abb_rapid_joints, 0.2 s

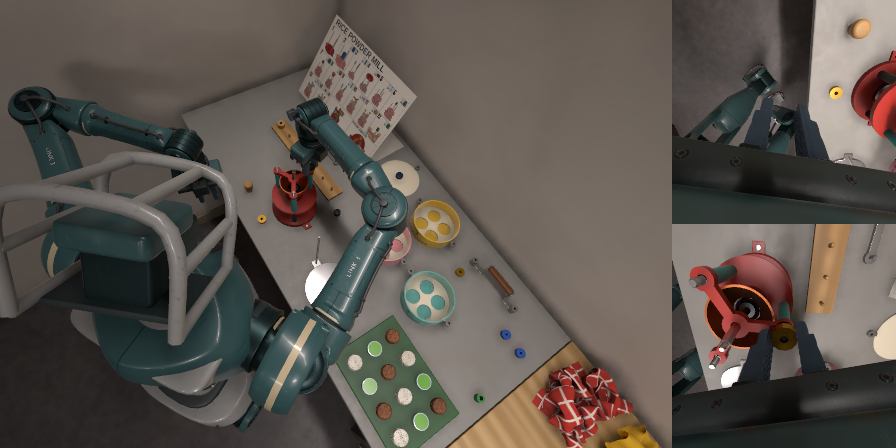R joints 103 5 -103 69 -74 84 163, 516 13 191, 0 0 -100, 98 -21 0, 27. L joints 105 61 -100 139 98 -87 -57, 301 202 181, 0 0 -100, 71 -70 0, 25. Torso joints 386. Base. Camera 9 -249 1020, 42 13 -90, 46 -88 9
T_ROB_R: MoveAbsJ [102.6,5.4,-102.9,68.6,-74.1,84.1,162.9], vmax, fine, tool0;
T_ROB_R: g_MoveTo 26.7;
T_ROB_L: MoveAbsJ [105.2,60.6,-99.6,138.6,97.5,-86.9,-57.4], vmax, fine, tool0;
T_ROB_L: g_MoveTo 25.0;
Set_torso [386.4];
Set_base [0.0,0.0,0.0];

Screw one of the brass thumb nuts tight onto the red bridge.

T_ROB_R: MoveAbsJ [102.6,5.4,-102.8,68.6,-74.3,84.3,160.8], vmax, fine, tool0;
T_ROB_R: g_MoveTo 0.0;
Set_base [0.0,0.1,0.0];
